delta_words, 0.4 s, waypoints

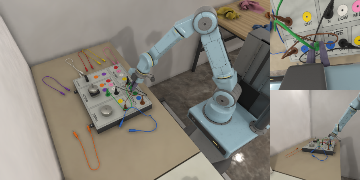R -25 823 757, -44 86 -24, -49 -1 87, 11. Base. Camera 918, -1 74 67, 100 2 0

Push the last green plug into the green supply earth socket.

R right 20 up 4 away 1 tipaway 0 close 11 B500500500
